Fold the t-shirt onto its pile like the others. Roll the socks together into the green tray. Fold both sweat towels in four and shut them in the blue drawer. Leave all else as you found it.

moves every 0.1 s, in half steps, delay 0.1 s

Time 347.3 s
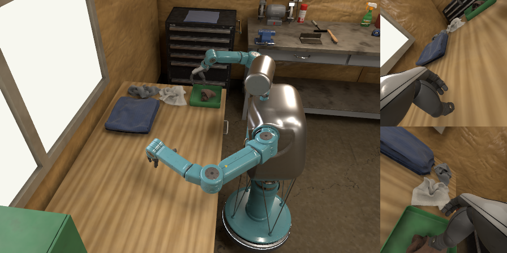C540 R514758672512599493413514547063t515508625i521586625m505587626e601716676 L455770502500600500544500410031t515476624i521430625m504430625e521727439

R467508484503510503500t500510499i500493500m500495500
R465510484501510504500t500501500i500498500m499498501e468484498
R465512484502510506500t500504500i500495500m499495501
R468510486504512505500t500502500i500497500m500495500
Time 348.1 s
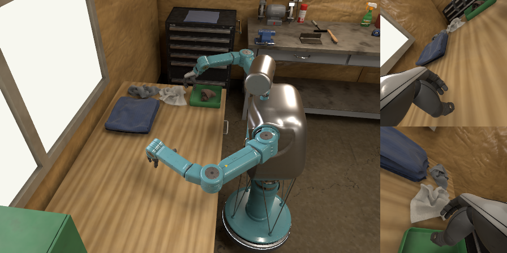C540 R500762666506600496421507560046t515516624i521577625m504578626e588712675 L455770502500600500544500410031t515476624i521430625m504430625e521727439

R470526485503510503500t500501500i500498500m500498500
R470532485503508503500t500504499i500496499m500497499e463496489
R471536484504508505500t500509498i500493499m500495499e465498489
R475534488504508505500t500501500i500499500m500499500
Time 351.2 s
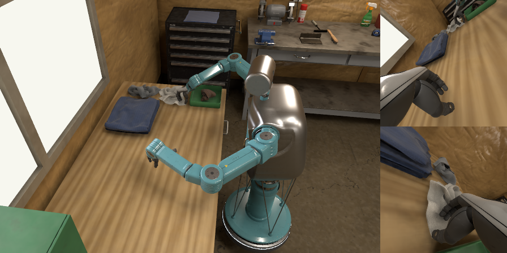C540 R488786661500600500428499569036t515521625i522572625m504572625e572717670 L455770502500600500544500410031t515476624i521430625m504430625e521727439

Ri499500500
R500506500
Rt500504499i500498499m500499500
R500506500t501512498i500493499m500497499
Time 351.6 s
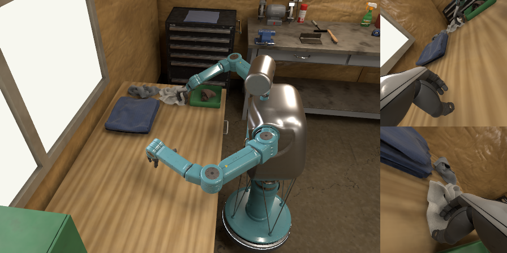C540 R488786661500600500428500569036t515521624i521572625m504572625e572717670 L455770502500600500544500410031t515476624i521430625m504430625e521727439

Rt501518496i500489498m500495499
R502506499t501518495i500488497m500494498
R502506499t500510497i500493498m500495499
Rt500500501i500498500m500498500
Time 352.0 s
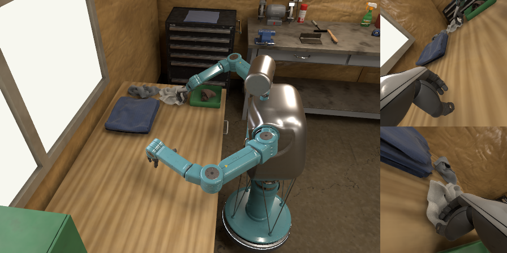C540 R488787661500600500428500569010t516539620i521561623m504567623e572717670 L455770502500600500544500410031t515476624i521430625m504430625e521727439

R500504500t499495502i500502501m500500501
R500506500t499494503i500502502
Rt499495502
Rt500496501m500500501
R500508500t500497501
Rt500497501i500503501m500500501
Rt500497501
Rt500495501i500505501m500502501
R502508499t500493501i500507501m500503501
Rt500492501i500508501m500504501
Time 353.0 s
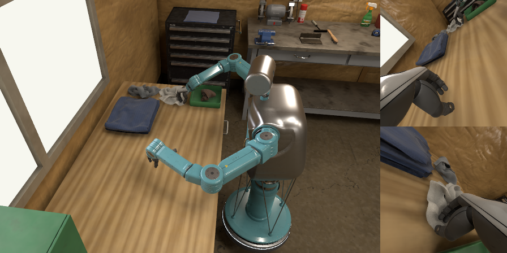C540 R488787661500600500428500569016t515532623i521562624m504565624e572717670 L455770502500600500544500410031t515476624i521430625m504430625e521727439

R500506500t500492501i501508501m500504501
Rt500493501i501507501
R500508500t500497500i501504501m500501501
Rt500501500i500503501m500501501
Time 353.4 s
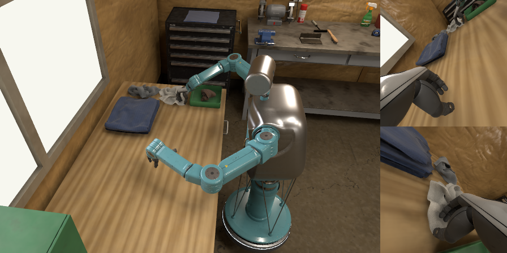C540 R488787661500600500428500569028t515525624i521568625m504568625e572717670 L455770502500600500544500410031t515476624i521430625m504430625e521727439

Rt501509499i500497500m500499500
Rt501517496i499492498m500496499
Rt502522494i499488497m500494498
R503506501t501513496i500491498m500495499
Rt501507498i500494499m500496500
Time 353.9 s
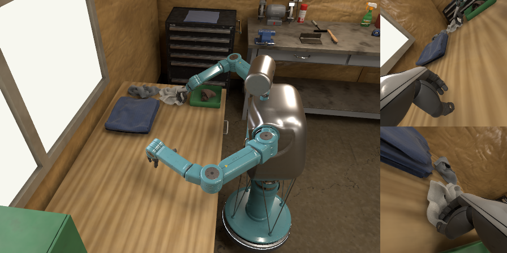C540 R488787661500600500428500569005t516542621i520560623m504564623e571718670 L455770502500600500544500410031t515476624i521430625m504430625e521727439

R502506499t500503499i500496499
R502508499t500500501i500498500m500499501
Rt499498501i500499500
R502508499t499497502i500501501
Rt499497502
Rt499497501
Rt500495501i500502501m500501501
Rt499494501m500500501
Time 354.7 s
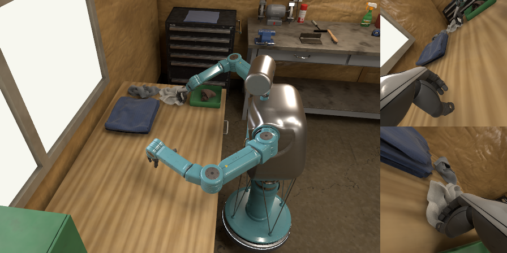C540 R488787661499600500428500569008t516538623i521560624m504562624e572718670 L455770502500600500544500410031t515476624i521430625m504430625e521727439

hold
Rt500498501i500503501m500501501
Rt501507498i500497499m500499499
Rt502516494i500491497m500496498
Rt502521492i500488496m500494498
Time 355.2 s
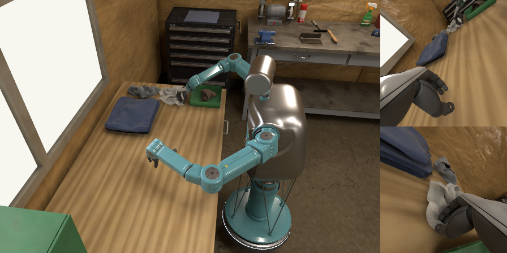C540 R488787661500600500428500569010t515536624i521560624m504562625e572718670 L455770502500600500544500410031t515476624i521430625m504430625e521727439

Rt503526487i499483493m500491497
Rt504529484i499481491m501491496
Rt504530483i499479490m501491496
Rm501491496
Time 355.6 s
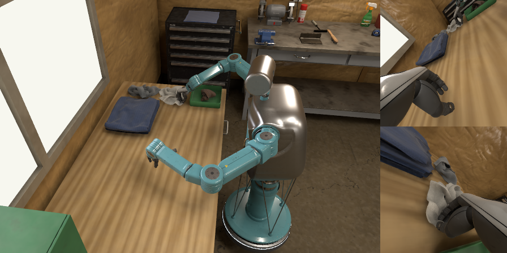C540 R488787661500600500428500570002t516541622i522558624m504558623e572718670 L455770502500600500544500410031t515476624i521430625m504430625e521727439

Rt503530483
Ri500478490m500491496
Rt505530483
hold
R503510501t505531483
Rm500491497
hold
Ri501477490m501490496
hold
